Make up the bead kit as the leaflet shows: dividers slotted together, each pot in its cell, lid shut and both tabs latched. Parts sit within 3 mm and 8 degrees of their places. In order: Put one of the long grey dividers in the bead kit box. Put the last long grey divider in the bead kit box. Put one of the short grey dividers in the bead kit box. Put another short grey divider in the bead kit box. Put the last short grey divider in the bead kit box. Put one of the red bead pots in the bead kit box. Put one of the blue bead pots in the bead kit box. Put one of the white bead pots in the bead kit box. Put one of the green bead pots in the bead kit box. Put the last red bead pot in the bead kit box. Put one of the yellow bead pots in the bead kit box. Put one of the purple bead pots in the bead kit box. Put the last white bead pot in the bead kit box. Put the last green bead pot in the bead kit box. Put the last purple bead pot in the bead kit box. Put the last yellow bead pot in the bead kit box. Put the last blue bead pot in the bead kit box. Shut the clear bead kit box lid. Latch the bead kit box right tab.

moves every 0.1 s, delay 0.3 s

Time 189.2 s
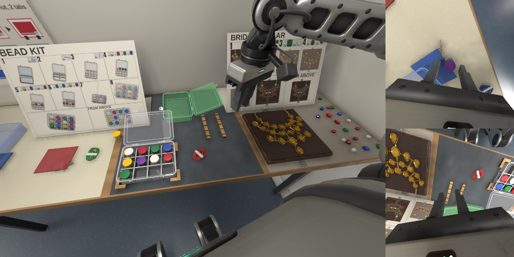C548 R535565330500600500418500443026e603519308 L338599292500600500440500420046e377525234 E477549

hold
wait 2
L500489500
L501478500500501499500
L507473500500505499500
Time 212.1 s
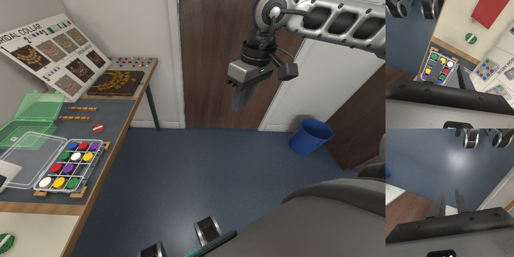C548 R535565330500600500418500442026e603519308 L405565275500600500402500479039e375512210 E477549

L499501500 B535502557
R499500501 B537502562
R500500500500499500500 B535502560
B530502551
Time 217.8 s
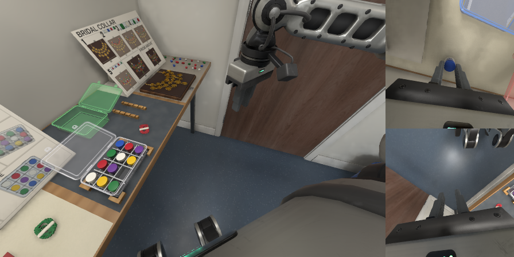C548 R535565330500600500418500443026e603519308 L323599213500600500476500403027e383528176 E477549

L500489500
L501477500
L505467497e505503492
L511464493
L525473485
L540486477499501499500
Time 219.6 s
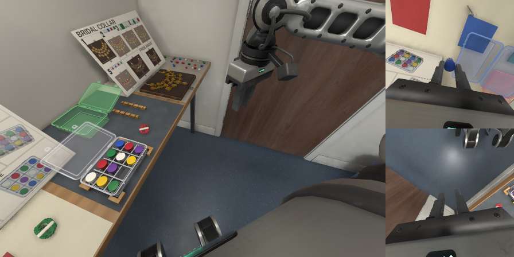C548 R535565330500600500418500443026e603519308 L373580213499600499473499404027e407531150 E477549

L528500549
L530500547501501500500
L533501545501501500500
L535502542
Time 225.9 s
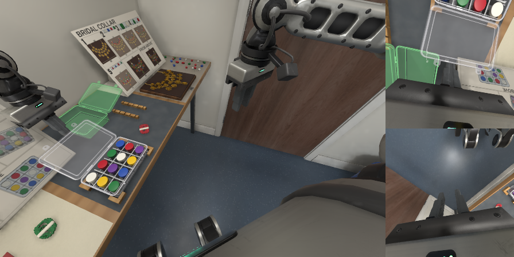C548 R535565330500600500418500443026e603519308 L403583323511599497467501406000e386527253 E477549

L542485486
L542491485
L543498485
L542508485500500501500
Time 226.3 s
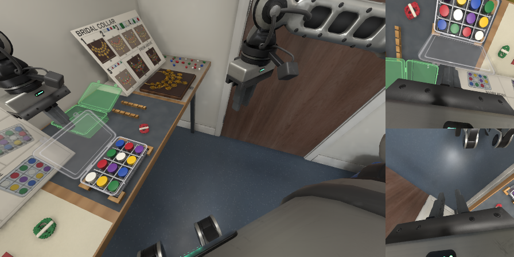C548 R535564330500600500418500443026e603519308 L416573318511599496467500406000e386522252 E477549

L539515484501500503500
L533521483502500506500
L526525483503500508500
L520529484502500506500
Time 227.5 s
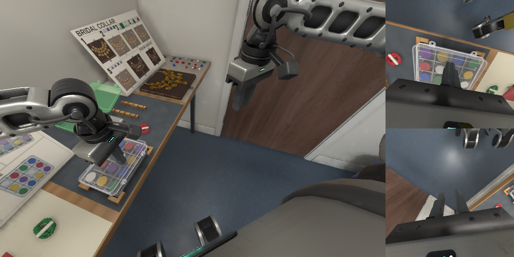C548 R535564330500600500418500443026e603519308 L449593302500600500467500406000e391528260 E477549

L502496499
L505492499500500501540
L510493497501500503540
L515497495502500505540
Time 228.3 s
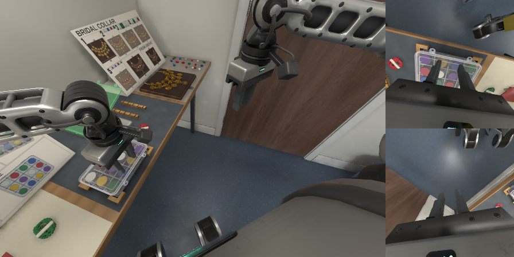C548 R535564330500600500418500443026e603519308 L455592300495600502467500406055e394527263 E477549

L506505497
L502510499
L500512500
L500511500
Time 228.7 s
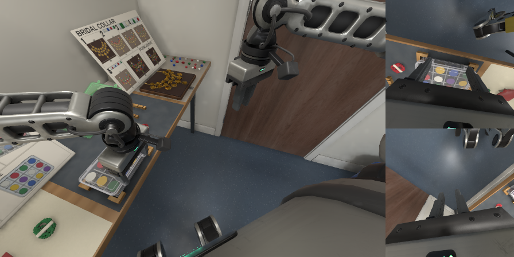C548 R535564330500600500418500443026e603519308 L461593298486599505467500406083e402527270 E477549

L499509500
L498508501
L497504501
L497501501
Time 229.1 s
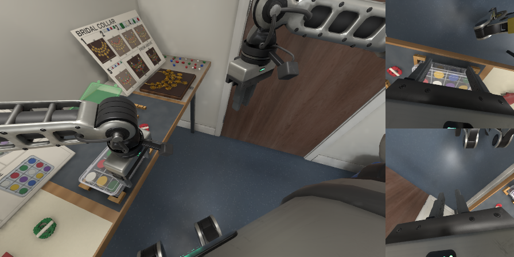C548 R535564330500600500418500443026e603519308 L461597298486599505467500406083e402529270 E477549

L498500501
L498500501
L498500501
hold
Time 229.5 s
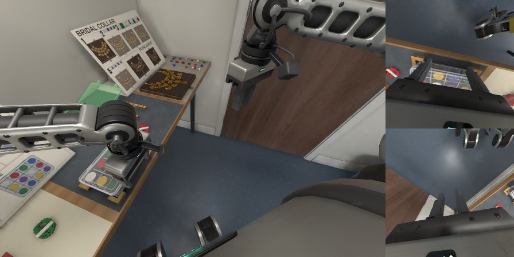C548 R535564330500600500418500443026e603519308 L460598298486599505467500406083e401530270 E477549

hold
L504495499
L507490497500501500500
L498488494500506500500e494489496
L484487491499510499500
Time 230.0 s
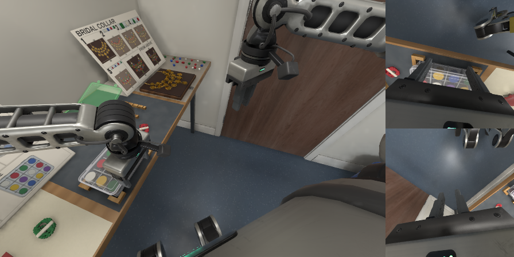C548 R535564330500600500418500443026e603519308 L459598298486599505467500406083e401530270 E477549

L474485489498513499500
L469484488498516499500
L468483488498517498500
L467482488498517498500
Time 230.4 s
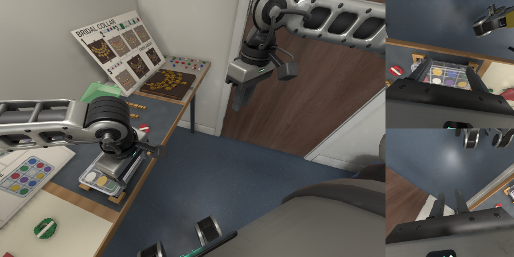C548 R535565330500600500418500443026e603519308 L458594296487599505460500409083e398526267 E477549

L468482487497517499500
L468482487497517499500
L467482487498517498500
L467482487498517498500
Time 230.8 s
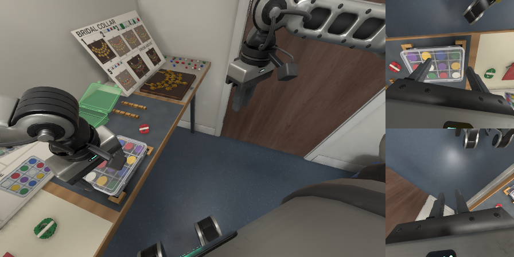C548 R535565330500600500418500443026e603519308 L444586290491599505438499422083e386522252 E477549

L468483487498517499500
L468483488498517499500
L468482487497517499500
L468482487497517499500e496497469
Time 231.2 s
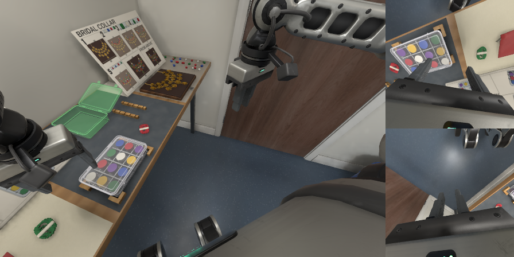C548 R535565330500600500418500443026e603519308 L428577284496600504418499443083e377520230 E477549

L469483488498516499500e498498472
L472485489498514499500e498500474
L479489492499511499500
L487493495499507500500
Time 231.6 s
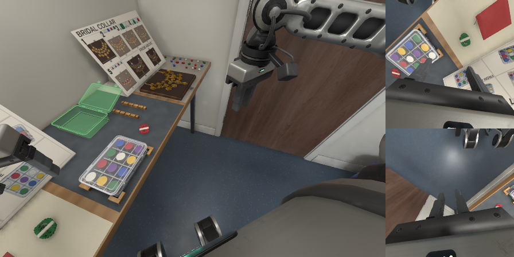C548 R535565330500600500418500443026e603519308 L415570279498600502407499463083e375519219 E477549

L493497497499503500500
L498499499
hold
hold
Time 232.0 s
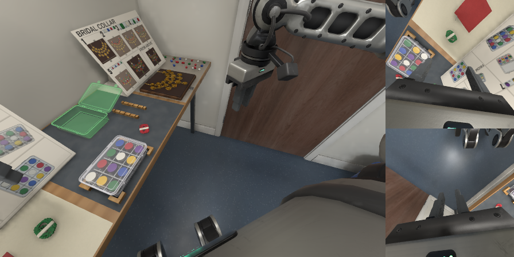C548 R535565330500600500418500443026e603519308 L406565275500600500402500479083e374519211 E477549

hold
hold
hold
hold
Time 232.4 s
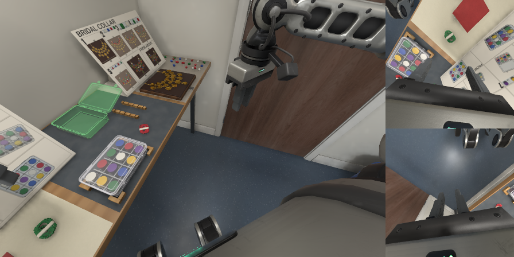C548 R535565330500600500418500443026e603519308 L405565275500600500402500480083e374519211 E477549

hold
hold
hold
hold
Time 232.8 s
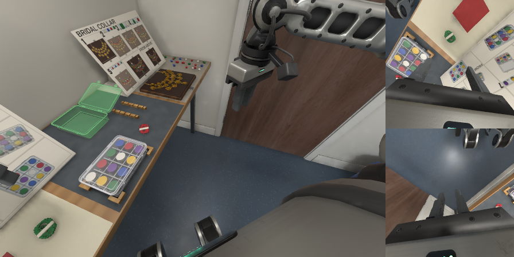C548 R535565330500600500418500443026e603519308 L405565275500600500402500480083e374519211 E477549

done
